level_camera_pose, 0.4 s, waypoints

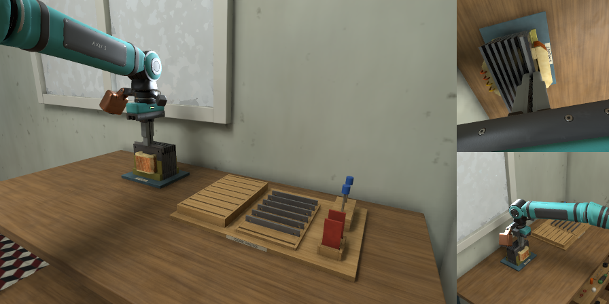R -245 197 820, 0 100 0, -50 0 -87, 3. Camera 324, 0 27 96, 100 -1 0
R439549455500600500450500413003

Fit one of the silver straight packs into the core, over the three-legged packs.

R439549455500600500450500413020
